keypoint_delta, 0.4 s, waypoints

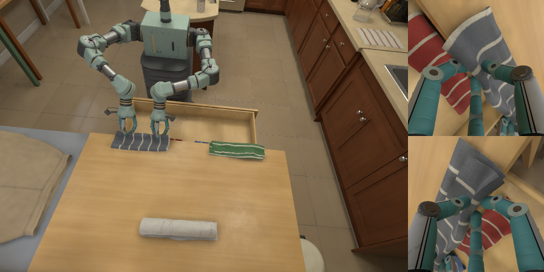R -342 965 683, -4 84 -55, 7 55 83, 17, tips 0 -18 146, 14 8 146, -14 8 146. L -173 964 671, -4 83 -55, -7 -55 -83, 18, tips 0 18 147, 15 -8 147, -14 -8 147. Base. Camera 1848, 6 82 58, 100 -7 0

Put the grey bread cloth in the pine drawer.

R500501498501510513499494490t500508500i494496500m506496500 L500501498501511518499491489t500486495i484509492m516509492 B500500500
